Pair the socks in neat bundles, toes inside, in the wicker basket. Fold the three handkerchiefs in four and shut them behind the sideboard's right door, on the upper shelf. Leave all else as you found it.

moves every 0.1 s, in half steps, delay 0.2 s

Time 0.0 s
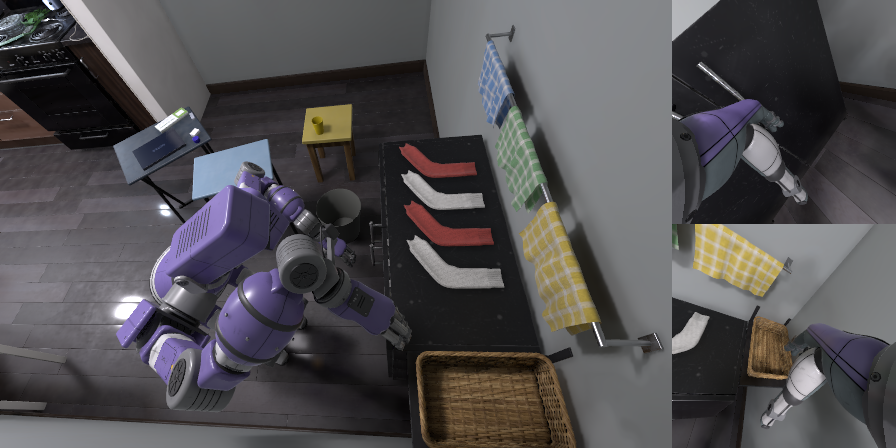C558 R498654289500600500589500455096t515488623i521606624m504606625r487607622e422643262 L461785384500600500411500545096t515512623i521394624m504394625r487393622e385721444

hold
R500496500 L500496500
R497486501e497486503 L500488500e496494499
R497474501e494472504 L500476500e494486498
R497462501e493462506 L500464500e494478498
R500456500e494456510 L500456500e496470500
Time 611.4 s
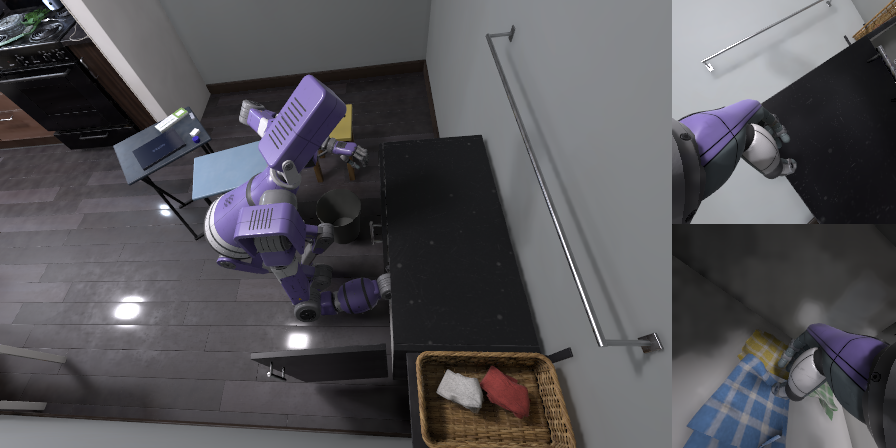C558 R542808348522598499598478497026t515526625i521567626m504568625r488568621e434771334 L490760481557579476427561529028t515475624i521432625m504432625r487431622e381710522

R494488500500500489500
R498496499
hold
hold
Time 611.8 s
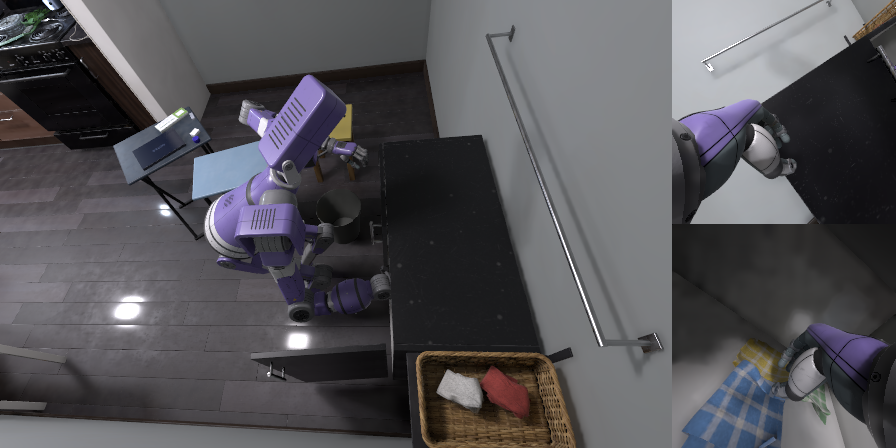C558 R541805347530596499595470497026t515526625i521567626m504568625r488568621e430771334 L490760481556579476427561529028t515475624i521432625m504432625r487431622e381710522

R496510499
R493518497499500497500
R489522496500500496500
R491520496
R491520496501500498500
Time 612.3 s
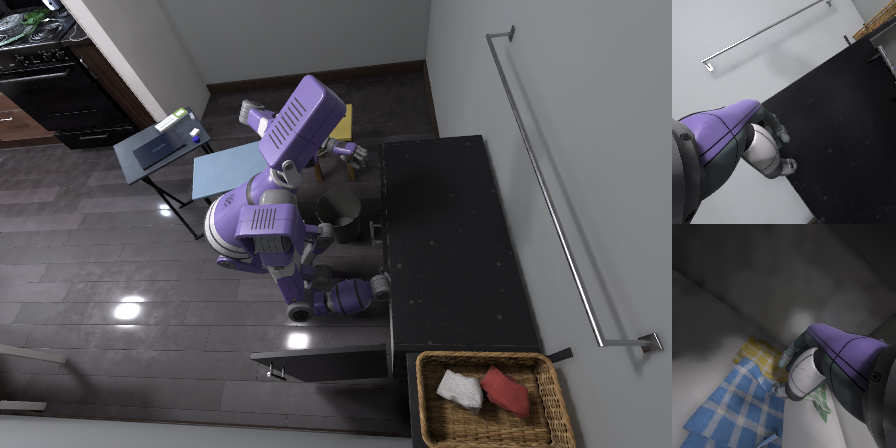C558 R540808347531595499595469497026t515526625i521567626m504568625r488568621e428772334 L490760481556579476427561529028t515475624i521432625m504432625r487431622e381710522

R491522496500500496500
R491522496
R491520496499500497500
R490520494
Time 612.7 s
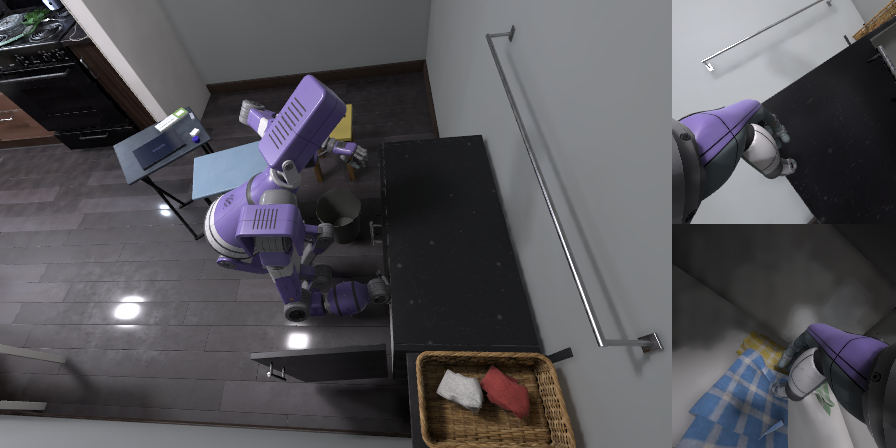C558 R538812346533594499594467497026t515526625i521567626m504568625r488568621e425772335 L490760481557579476427561529028t515475624i521432625m504432625r487431622e381710522

R488520491
R488518491
R488516491
R488512491
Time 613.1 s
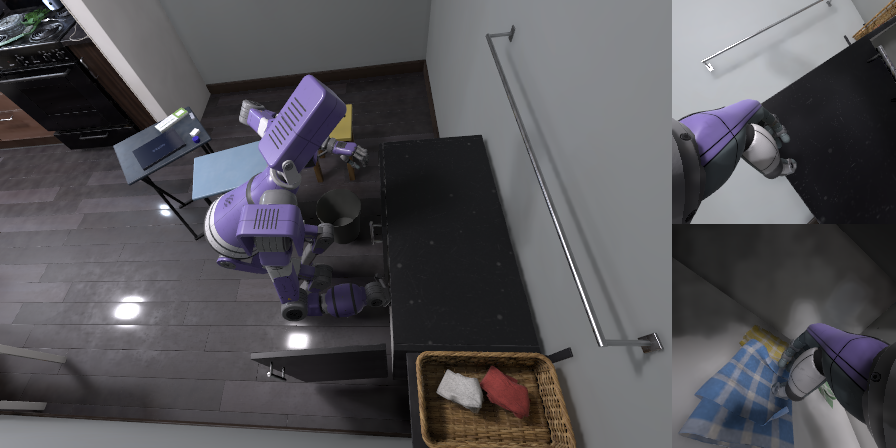C558 R536817344534594499594466497026t515526625i521567626m504568625r488568621e423772335 L490760481557579476427561529028t515475624i521432625m504432625r487431622e381710522

R489506489
R489502489
R487502490
R487502490
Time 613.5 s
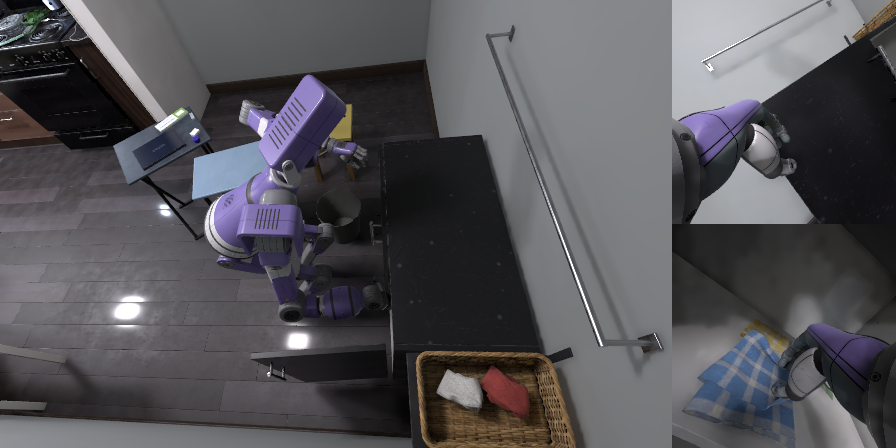C558 R533818342534594499594466497026t515526625i521567626m504568625r488568621e421771334 L490760481557579476427561529028t515475624i521432625m504432625r487431622e381710522

R489502489
R489502489
R488502491
R493504495
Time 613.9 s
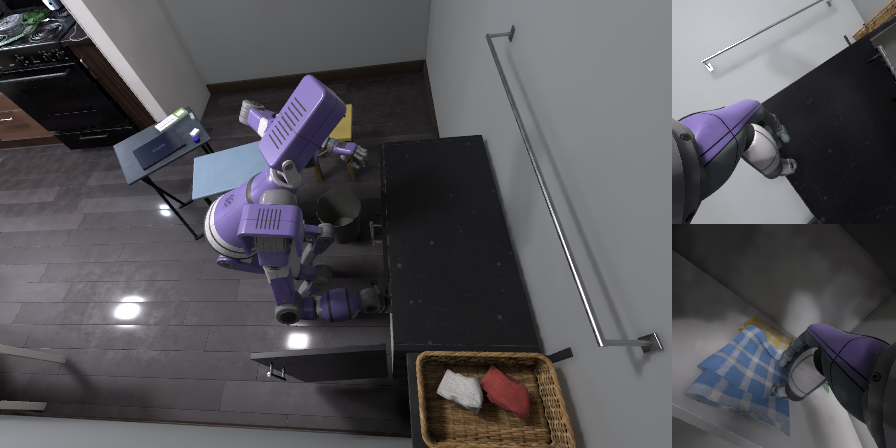C558 R531819340534594499594466497026t515526625i521567626m504568625r488568621e418770332 L490760481557579476427561529028t515475624i521432625m504432625r487431622e381710522

R497506497
R498506499
R498506499
hold
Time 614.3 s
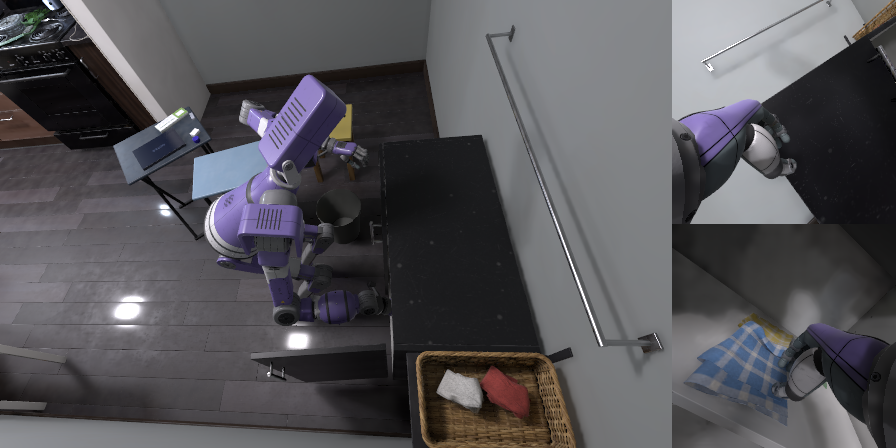C558 R529820339534594499594466497026t515527625i521567626m504568625r488568621e417770331 L490760481556579476427561529028t515475624i521432625m504432625r487431622e381710522

Rt500498500
hold
hold
Rt500497500
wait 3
Rt499496501
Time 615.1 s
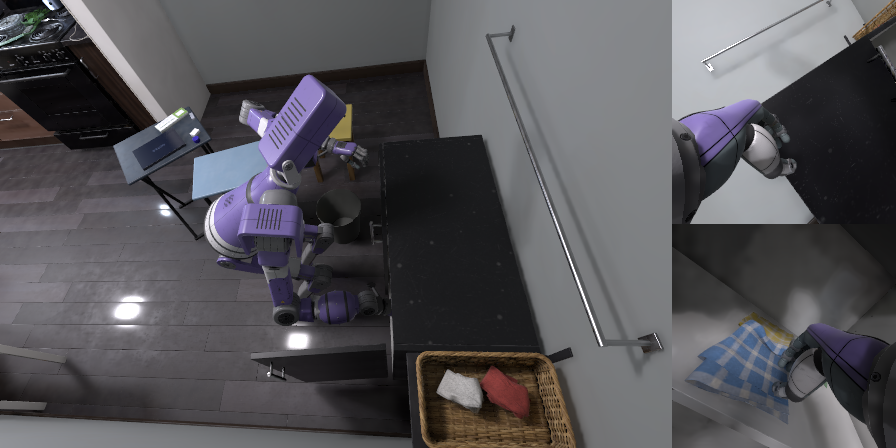C558 R529820339534594499594466497026t515527624i521567626m504568625r488568621e417770331 L490760481557579476427561529028t515475624i521432625m504432625r487431622e381710522

hold
hold
R500504500
hold
hold
Rt499496501
hold
hold
hold
Rt499495501
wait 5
R498492499
R496480499
R498472499t500498500
R498470499501500498500t501502499
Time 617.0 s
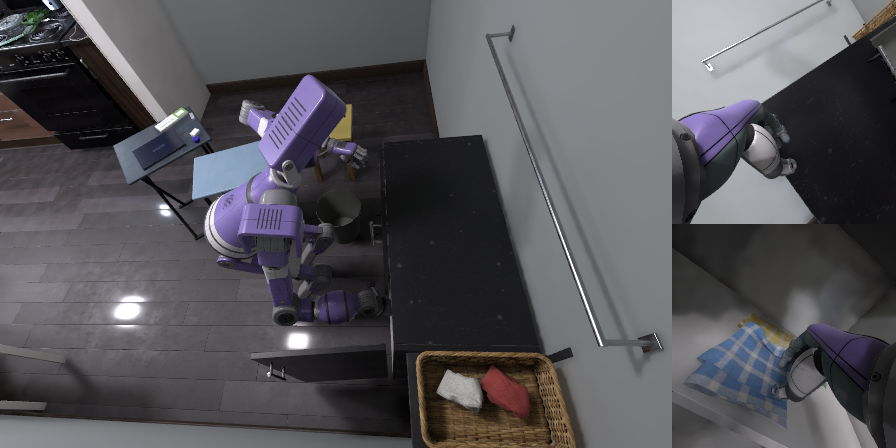C558 R529818339534594499594466497030t514523625i521567626m504568625r488568621e417770331 L490760481556579476427561529028t515475624i521432625m504432625r487431622e381710522

R497470501501500496500t501504499
R497468503500500494500
R496468505499500491500
R495470507499500491500
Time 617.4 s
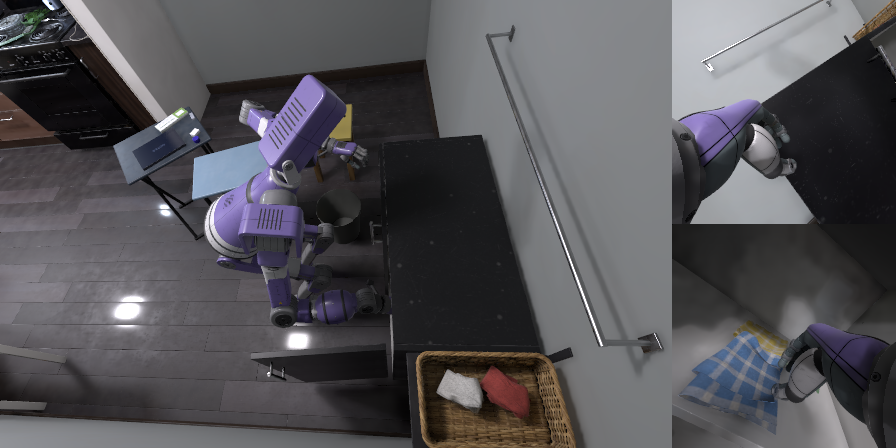C558 R529811339536593499593464497027t515526624i521567626m504568625r488568621e415769329 L490760481557579476427561529028t515475624i521432625m504432625r487431622e381710522

R495468507498500493500
R496466505498500493500
R496468505501500492500
R496470505501500492500
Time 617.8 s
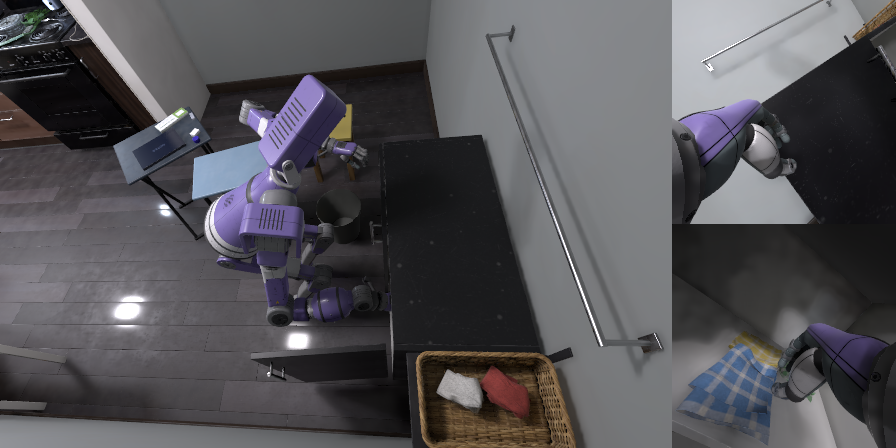C558 R528803340543590499590457497027t515526624i521567626m504568625r488568621e412769330 L490760481557579476427561529028t515475624i521432625m504432625r487431622e381710522

R496470505499500491500
R495470507498500493500
R498482506
R500494500501500498500
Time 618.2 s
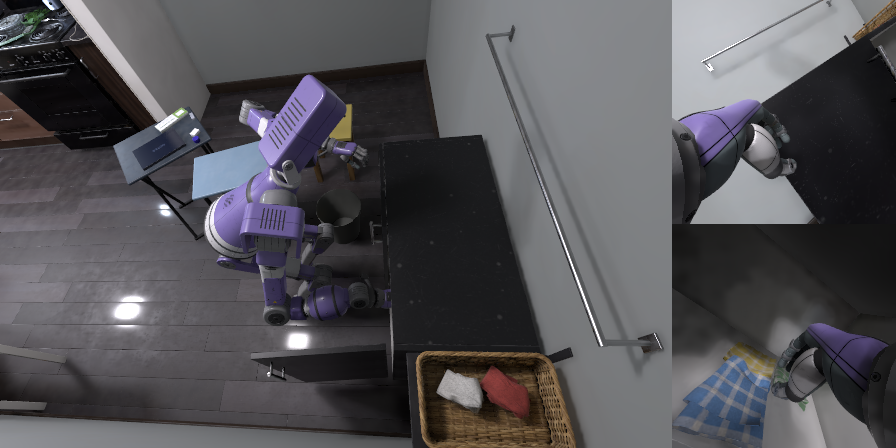C558 R527797341547588498588453497027t515526624i521567626m504568625r488568621e409769331 L490760481557579476427561529028t515475624i521432625m504432625r487431622e381710522

hold
hold
R514502491500502504500
R529506479500504506500
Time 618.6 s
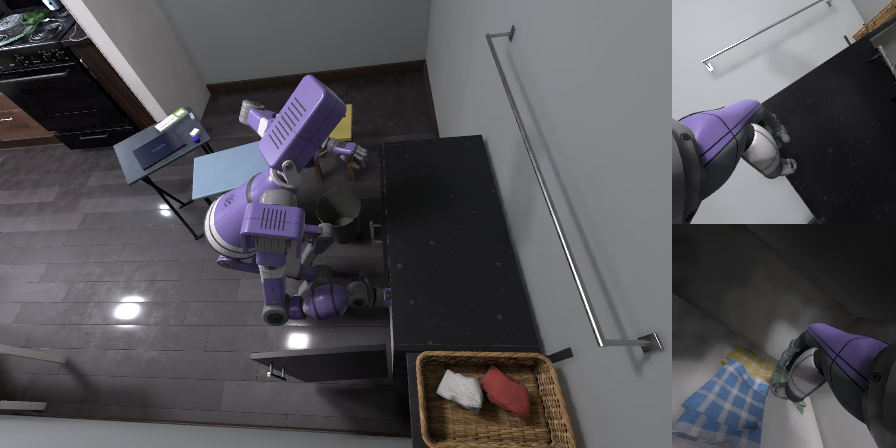C558 R527796341548588499588452497027t515526624i521567626m504568625r488568621e409769331 L490760481557579476427561529028t515475624i521432625m504432625r487431622e381710522

R535508475502504507500
R534506473502504507500
R534504474501504509500
R533506476499504508500
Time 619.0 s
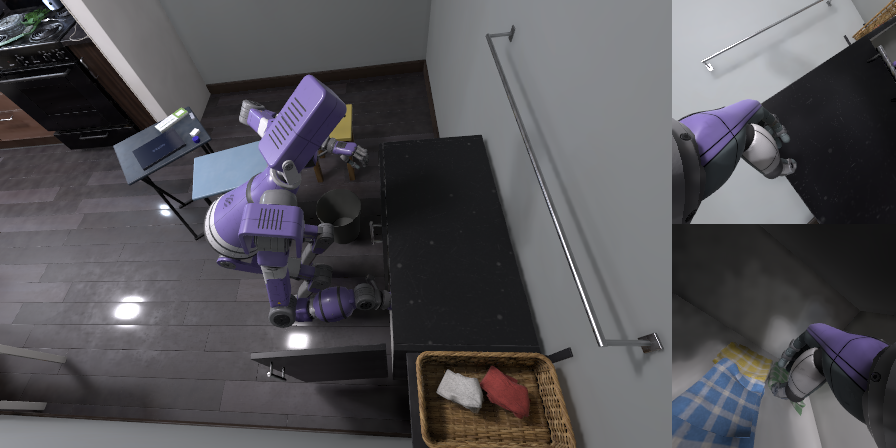C558 R535798336543590498590457494027t515526624i521567626m504568625r488568621e417769329 L490760481556579476427561529028t515475624i521432625m504432625r487431622e381710522

R534506474500504506500
R531506476502502507500
R521502485
hold
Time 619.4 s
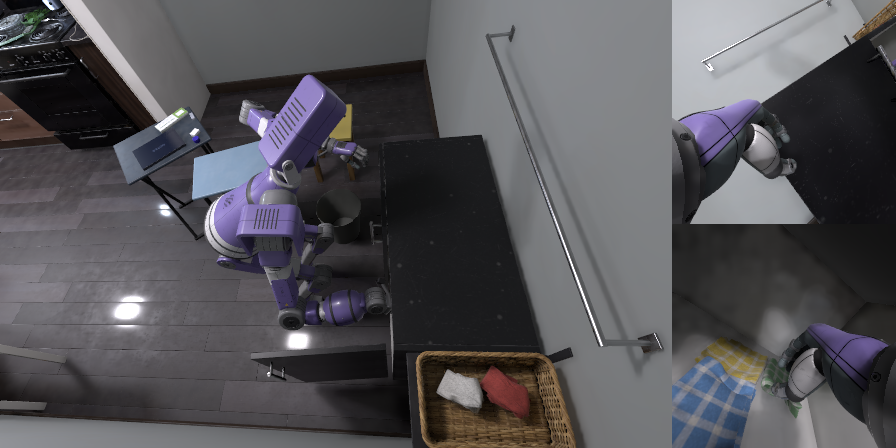C558 R541799331537593497592462492026t515526624i521567626m504568625r488568621e426768326 L490760481557579476427561529028t515475624i521432625m504432625r487431622e381710522

hold
hold
R514504491500502504500
R528506479500504506500
R534506474500504506500
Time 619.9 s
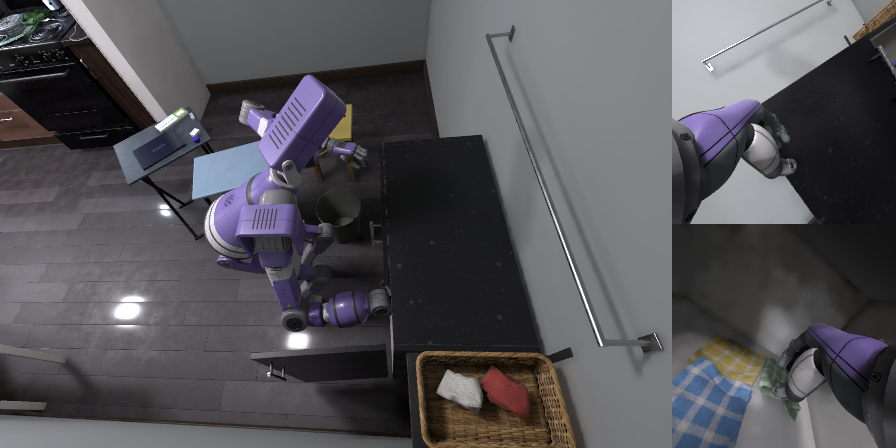C558 R542799331537593497592463491026t515526624i521567626m504568625r488568621e429767325 L490760481557579476427561529028t515475624i521432625m504432625r487431622e381710522

R534506474502504507500
R534506474502504507500
R533504476500504506500
R518502486500502504500
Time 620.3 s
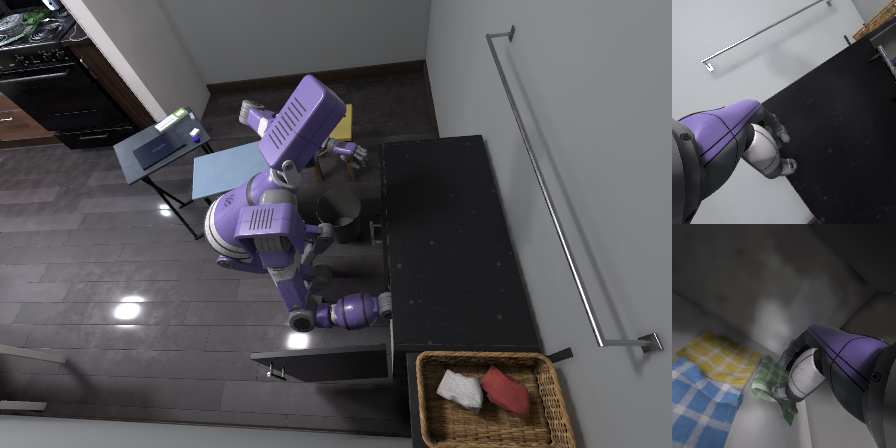C558 R550801324531595497594469488026t515526624i521567626m504568625r488568621e438765324 L490760481557579476427561529028t515475624i521432625m504432625r487431622e381710522

R507500494
hold
hold
R511514504500500504500
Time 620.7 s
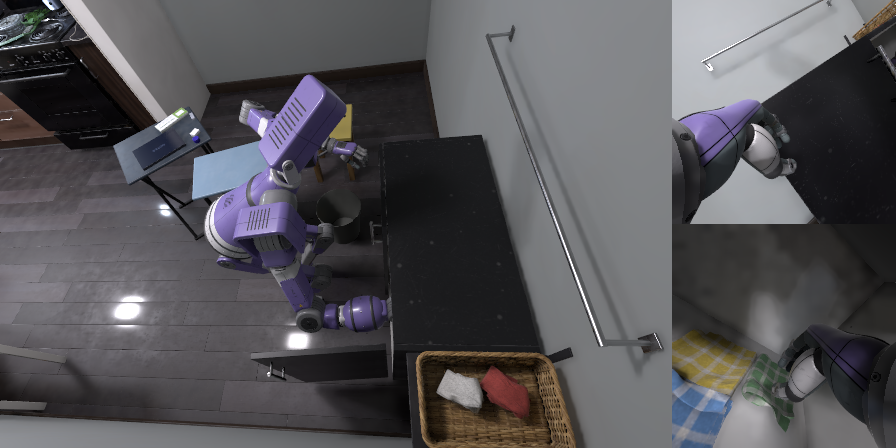C558 R553801323529596497595471487026t515526624i521567626m504568625r488568621e441764323 L490760481557579476427561529028t515475624i521432625m504432625r487431622e381710522

R522530509502500511500
R526538510501500513500
R524538511501500513500
R524536509501500513500
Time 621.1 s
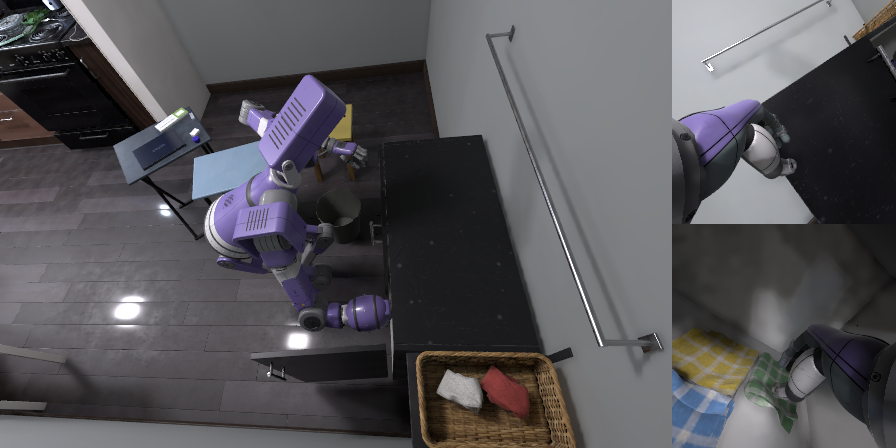C558 R556805324524597497596476487026t515526624i521567626m504568625r488568621e447764326 L490760481556579476427561529028t515475624i521432625m504432625r487431622e381710522

R522534509502500511500
R512528507502500507500
R506520502
R502518501
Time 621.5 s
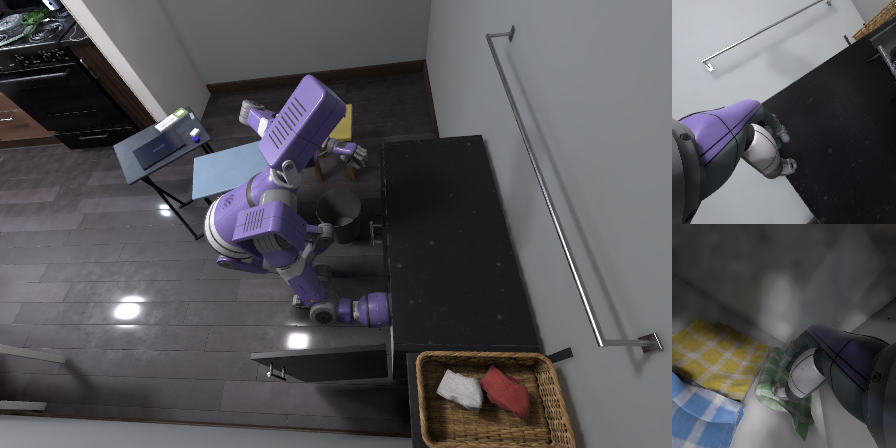C558 R560813326515599498598485487026t515526624i521567626m504568625r488568621e455762329 L490760481556579476427561529028t515475624i521432625m504432625r487431622e381710522

R499518502
R499518502
R499518502
R500516500
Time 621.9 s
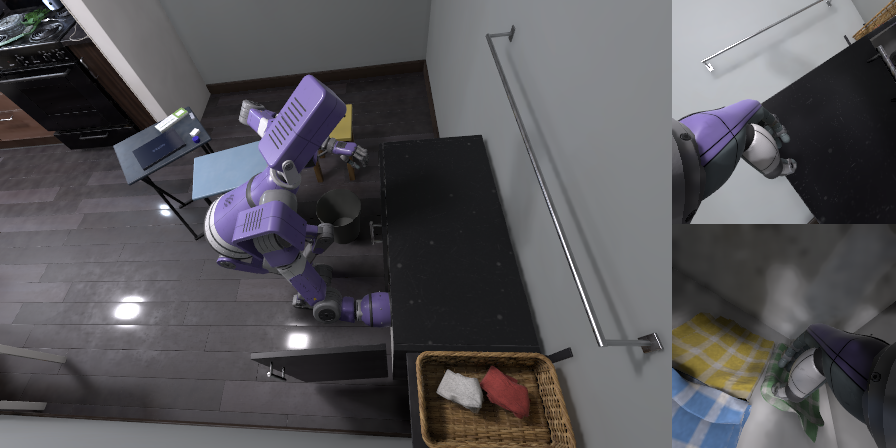C558 R560817326515599499598485487026t515526624i521567626m504568625r488568621e456763330 L490760481557579476427561529028t515475624i521432625m504432625r487431622e381710522

R500516500
hold
hold
hold
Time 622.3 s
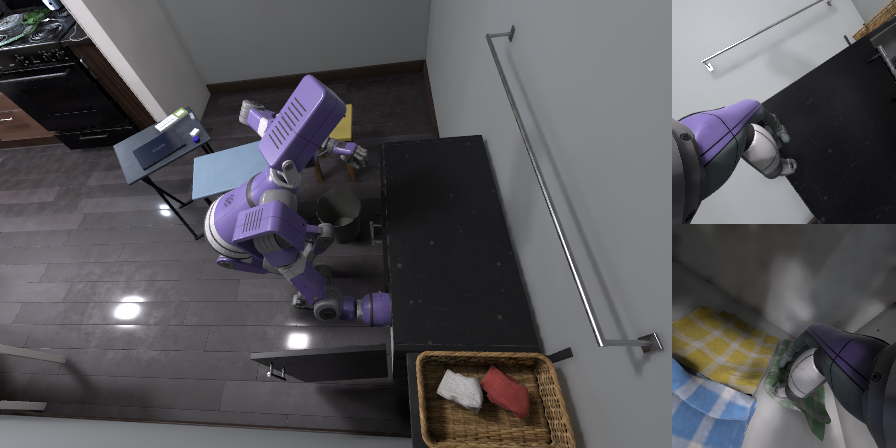C558 R560821326515599498598485487026t515526624i521567626m504568625r488568621e456763331 L490760481556579476427561529028t515475624i521432625m504432625r487431622e381710522

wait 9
Rt499500501
hold
hold
R500502500
hold
Rt500500499
hold
hold
R500488500
R498476499t500499500
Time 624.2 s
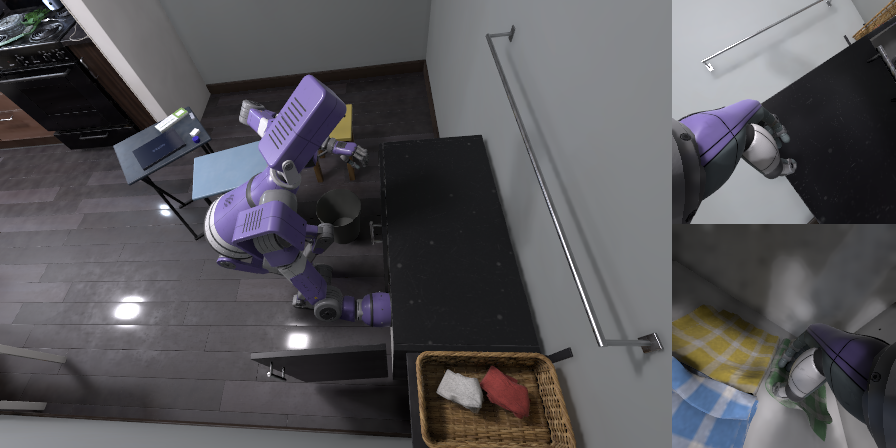C558 R560821327515599498598485487026t515527624i521567626m504568625r488568621e456763331 L490760481557579476427561529028t515475624i521432625m504432625r487431622e381710522

R498470499
R498470499
R499470497
R496470499
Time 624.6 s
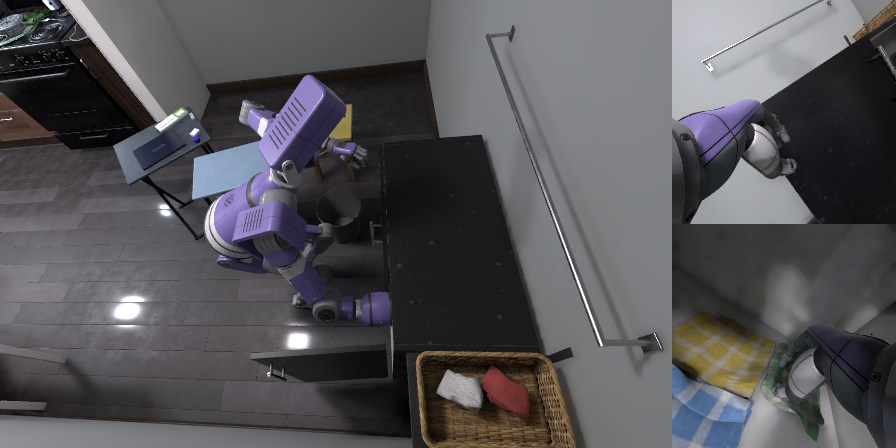C558 R560814326515599498598485487027t515526624i521567626m504568625r488568621e455763330 L490760481557579476427561529028t515475624i521432625m504432625r487431622e381710522

R482472502500500496500
R469474503498500489500t500501500
R461476502499500487500
R462476504498500489500
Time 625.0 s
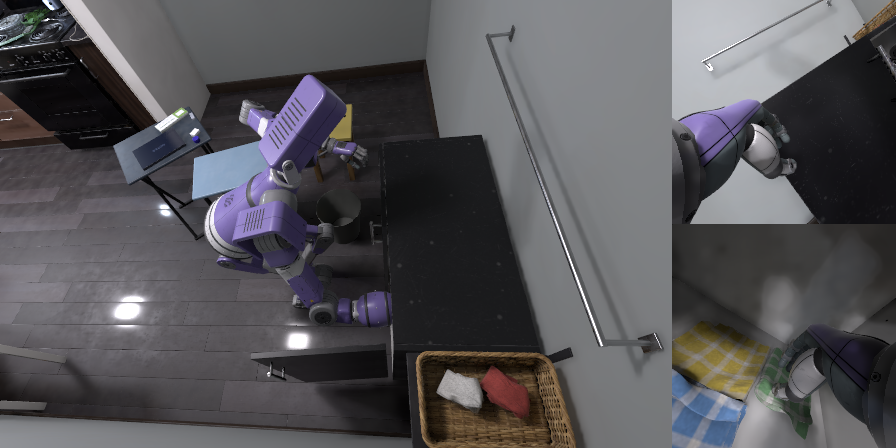C558 R556809326519598498597481487027t515526624i521567626m504568625r488568621e449764327 L490760481556579476427561529028t515475624i521432625m504432625r487431622e381710522

R460476504498500489500e445506487
R460476504499500487500e444504489
R463476503499500487500e446504494
R460478504499500487500e447506499
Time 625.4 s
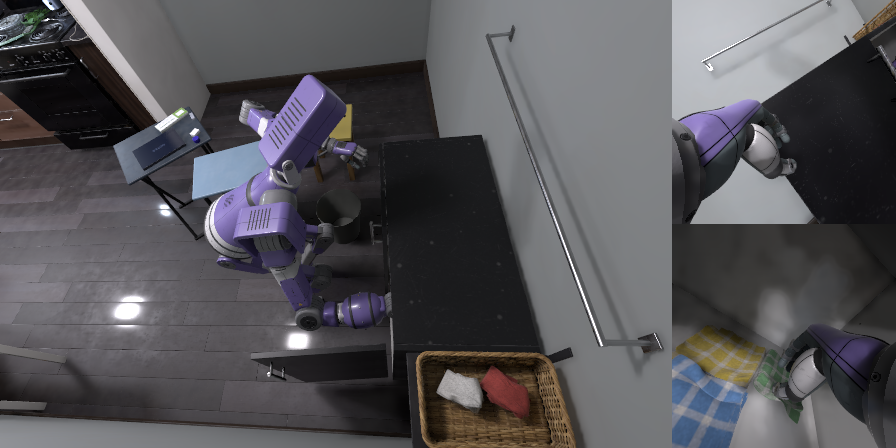C558 R548803327528596497595471487026t515527624i521567626m504568625r488568621e437766325 L490760481557579476427561529028t515475624i521432625m504432625r487431622e381710522

R460476504496500488500e446504501
R464478503498500489500
R478486502498500493500
hold
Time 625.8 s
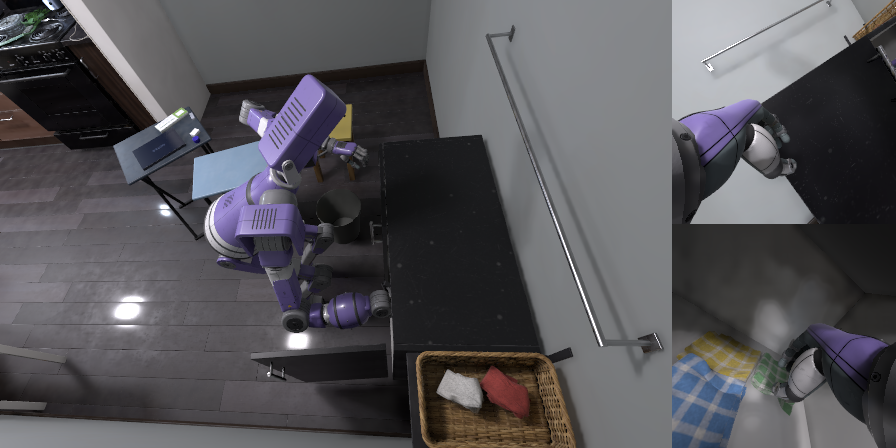C558 R539797327538592495591462488026t515527624i521567626m504568625r488568621e425766324 L490760481557579476427561529028t515475624i521432625m504432625r487431622e381710522

hold
hold
hold
R484498507501498498500
R468494516
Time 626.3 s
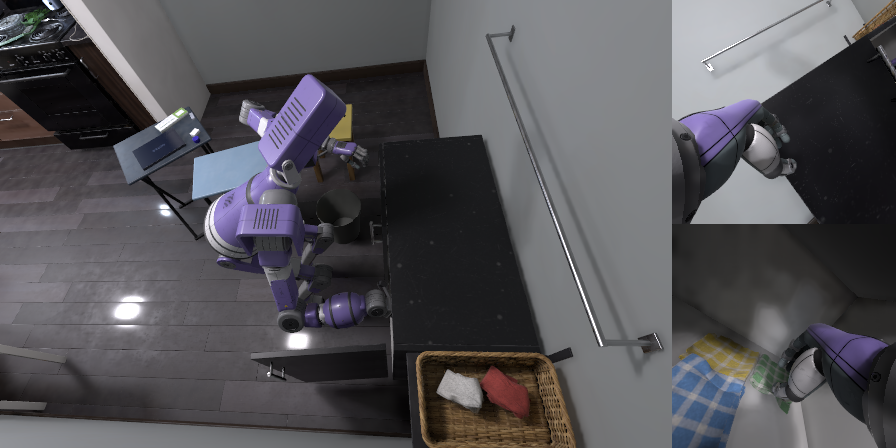C558 R539797327538592495591461488026t515527624i521567626m504568625r488568621e424767325 L490760481557579476427561529028t515475624i521432625m504432625r487431622e381710522

R460492519501498498500
R463492518499498497500
R464492516499498497500
R461492517499498497500
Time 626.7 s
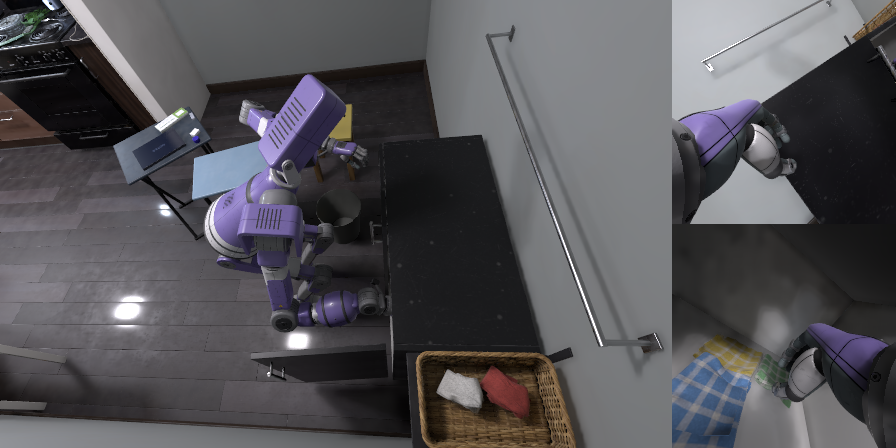C558 R530795331540591495591459489026t515527624i521567626m504568625r488568621e416766325 L490760481557579476427561529028t515475624i521432625m504432625r487431622e381710522

R460490519501496498500
R463490518501496498500
R463492518499498497500
R466492517499498497500
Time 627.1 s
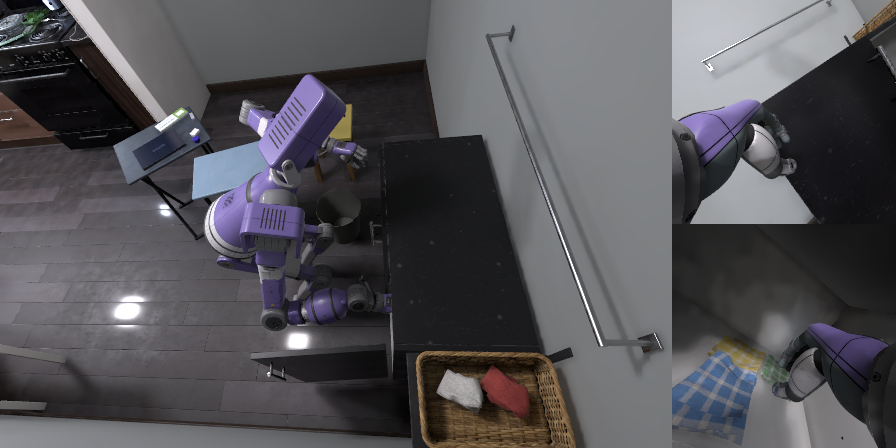C558 R523793335542591496590458491026t515527624i521567626m504568625r488568621e407765326 L490760481557579476427561529028t515475624i521432625m504432625r487431622e381710522

R479496511
R492500503
hold
R500500500
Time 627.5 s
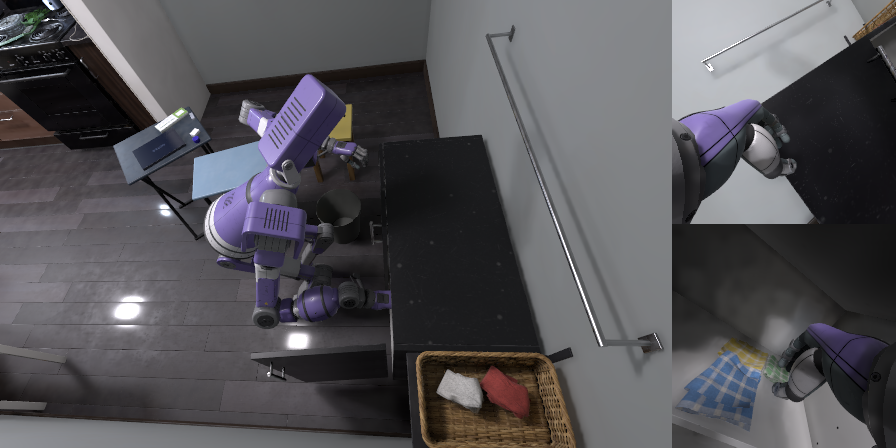C558 R518792337543590496590457492026t515527624i521567626m504568625r488568621e402765328 L490760481556579476427561529028t515475624i521432625m504432625r487431622e381710522

B499500500
B490500500
B475501499
B461501498
B453501498
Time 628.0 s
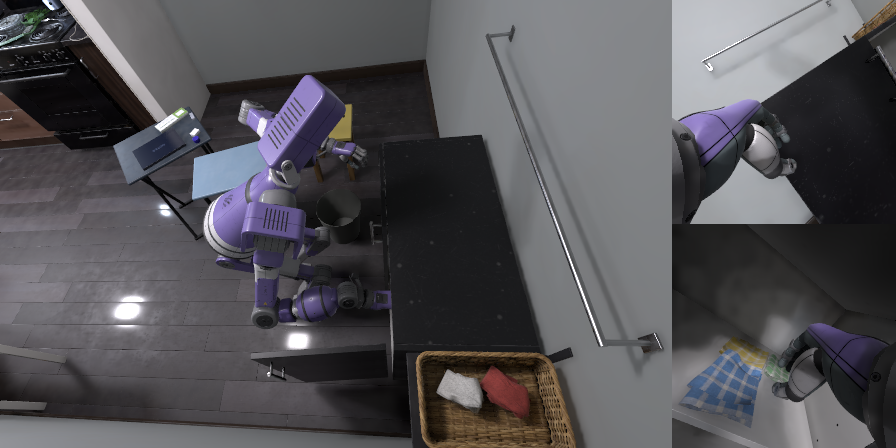C558 R514793337543590496590457492026t515527624i521567626m504568625r488568621e397765328 L486761481556579476426561529028t515475624i521432625m504432625r487431622e376710522

B453501499
B462502499
B479501499
hold
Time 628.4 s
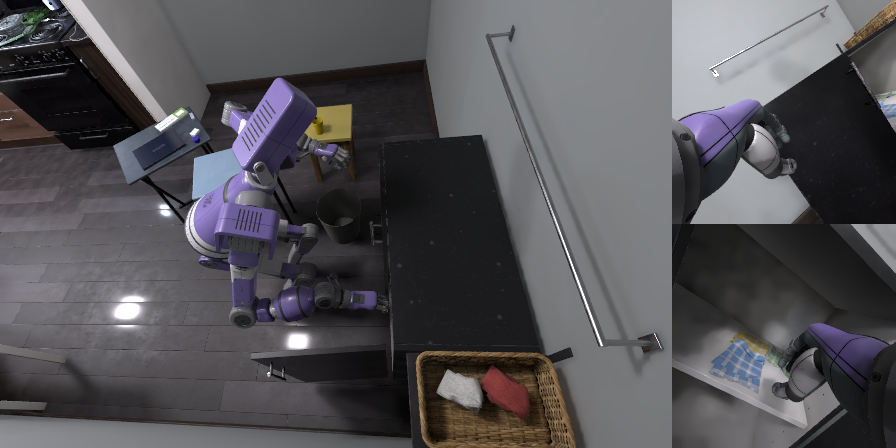C558 R493792338543590496590457492026t515527624i521567626m504568625r488568621e378765329 L466760482557579476427562529028t515475624i521432625m504432625r487431622e357710524

hold
hold
hold
hold
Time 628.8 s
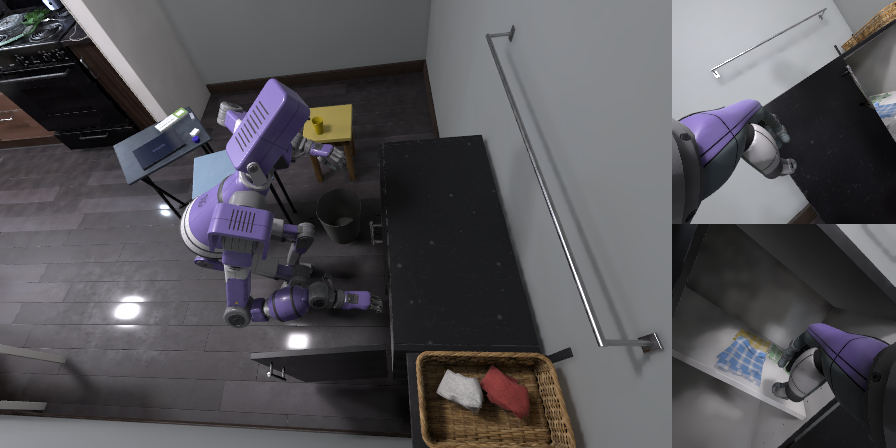C558 R493792338543590496590457492026t515527624i521567626m504568625r488568621e376765330 L465761482556579475427561529028t515475624i521432625m504432625r487431622e356710524

hold
hold
R500494500 L500496500
R500486500e499490504 L500486500e497490501
R500476500e500480506 L500476500e497484501
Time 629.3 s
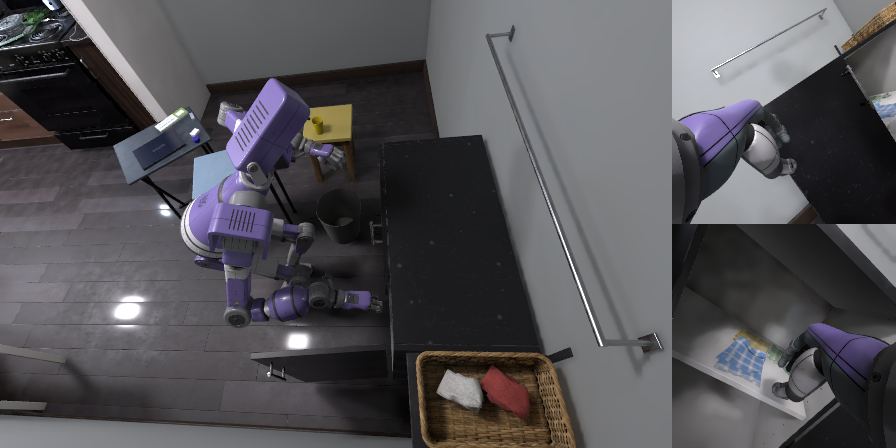C558 R492792338543590496590457492026t515527624i521567626m504568625r488568621e376765329 L465760482556579475427561530028t515475624i521432625m504432625r487431622e356710524

R500468500e500470506 L500468500e497478503
R500464500e500464506 L500464500e497472503
R502456501e500460504 L500456500e496466505
R502450501e501460503 L500450500501500498500e496460505
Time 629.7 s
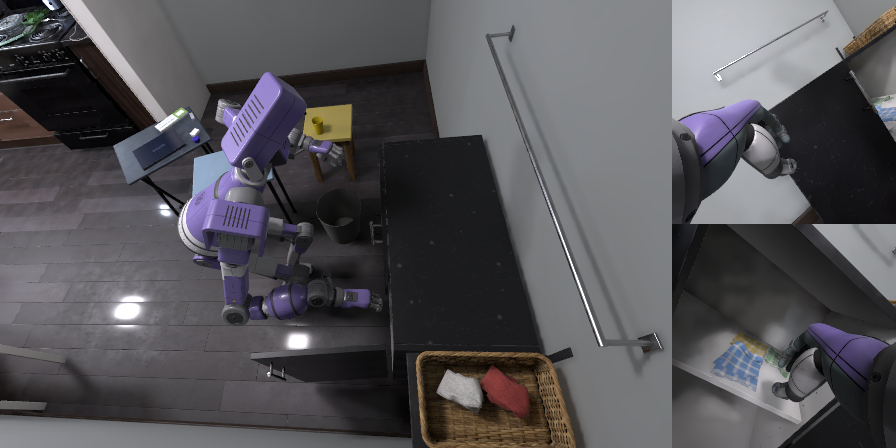C558 R492785338543590496590457492026t515527624i521567626m504568625r488568621e376759331 L465753482556579475427562529028t515475624i521432625m504432625r487431622e355705524

R500446500501500498500e500460500 L500446500e496458505
R500450500e500462500 L500452500e497462503
R500458500500500500500e500462500 L500458500e499466504
R500462500e501464503 L500460500e499468504
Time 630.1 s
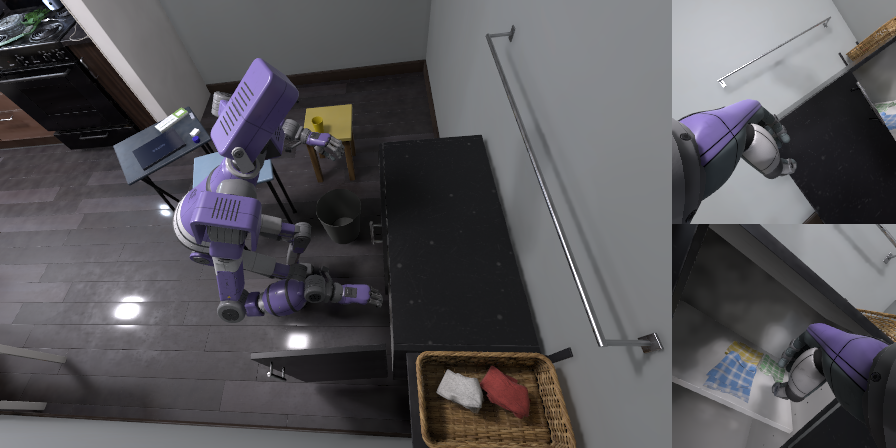C558 R493773338544590496589456492026t515527624i521567626m504568625r488568621e376750331 L465741482557578476427562530028t515475624i521432625m504432625r487431622e355696525

R500462500e501464503 L500462500e499468504
R500460500e500464500 L500460500e499468504
R500460500e500464500 L502460501e499468504
R500462500e499464502 L500462500e499468502
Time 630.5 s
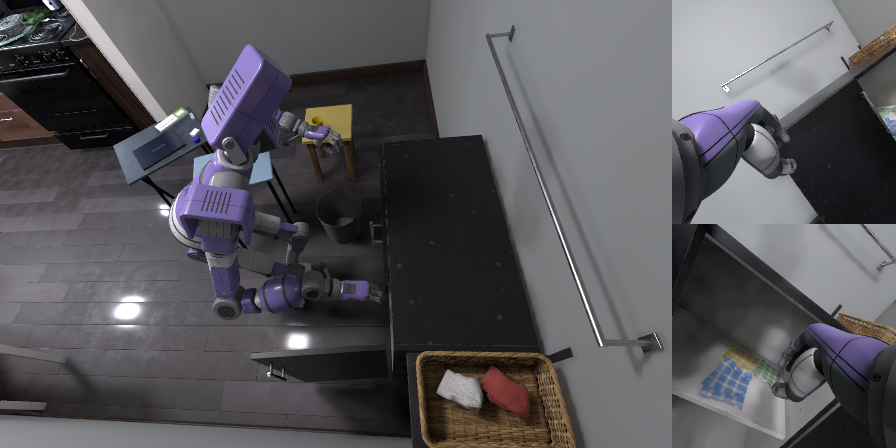C558 R493764338544590496590456492026t515527624i521567626m504568625r488568621e376742331 L465732482557578476427562530028t515475624i521432625m504432625r487431622e354689526

R500460500e501464503 L500460500e499466504
R500460500e502464501 L500460500e499466504
R501460498e502464501 L500460500e499466502
R500460500e502464501 L500460500e499466504
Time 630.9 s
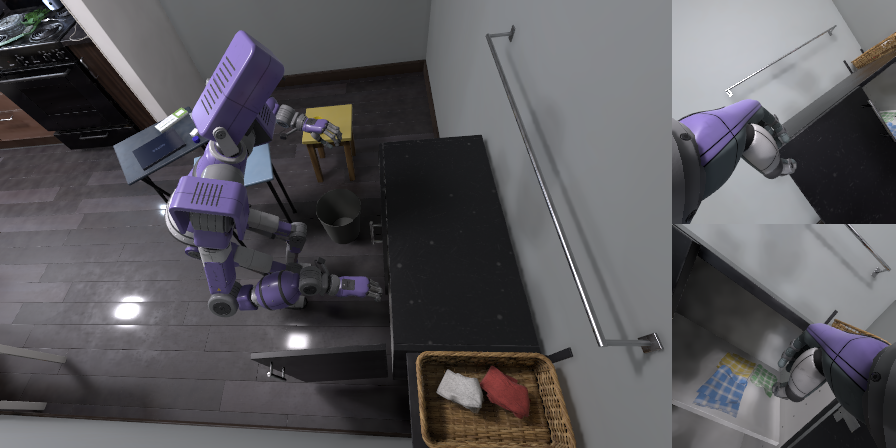C558 R493756338544590496589456492026t515527624i521567626m504568625r488568621e377734331 L465724482557578476427562530028t515475624i521432625m504432625r487431622e354682527

R500460500e502464501 L500460500e500466504
R500462500e500464500 L500462500e501466503
R500460500e502464501 L500460500e499466502
R502460501e501464503 L500460500e499468502
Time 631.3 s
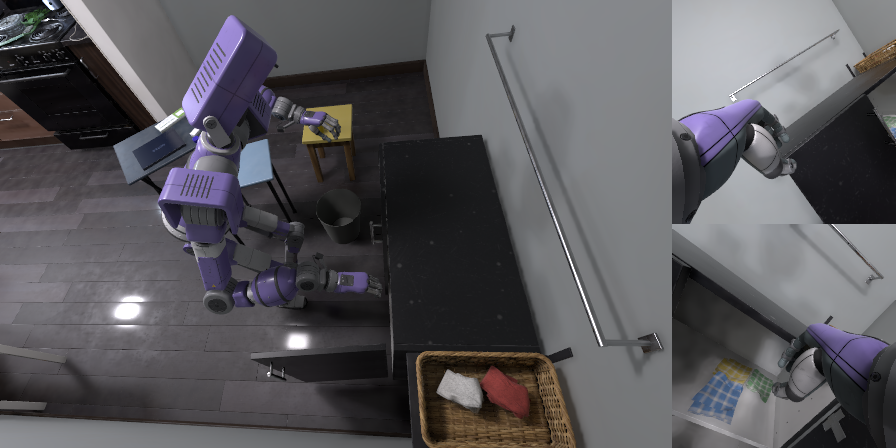C558 R493747338544590496590456492026t515527624i521567626m504568625r488568621e377726331 L465716482557578476427562530028t515475624i521432625m504432625r487431622e354674527

R502460501e501462503 L500462500e499468502
R500456500e500460500 L502458501e500464504
R500458500e499460502 L500456500e500464504
R500460500e499460502 L500458500e499464504
